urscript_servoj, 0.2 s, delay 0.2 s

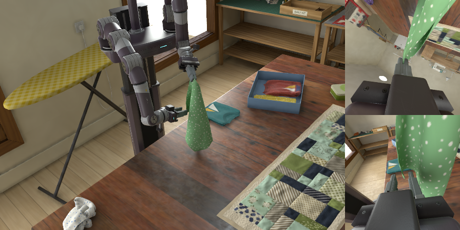R joints -1 97 5 58 -109 -79 18, 431 22 214, -25 92 -29, 96 27 1, 31. L joints -16 11 64 105 0 -66 -160, 475 72 413, 88 -24 -42, 11 94 -31, 2. Torso joints 991. Base. Camera 1784 -619 1214, -76 33 -56, 45 89 -9
servoj([-0.0114, 1.7011, 0.0947, 1.0157, -1.9042, -1.3748, 0.3111]) # right
rq_move(171) # right
servoj([-0.2787, 0.1911, 1.1218, 1.8327, 0.0064, -1.1463, -2.7886]) # left
rq_move(250) # left
set_torso([0.991])
set_base([0.000, 0.000, 0.0000])

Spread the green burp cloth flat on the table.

servoj([-0.0831, 1.7432, 0.0863, 0.9708, -1.8664, -1.3742, 0.3284]) # right
rq_move(179) # right
servoj([-0.2774, 0.1912, 1.1225, 1.8325, 0.0037, -1.1478, -2.7889]) # left
rq_move(255) # left
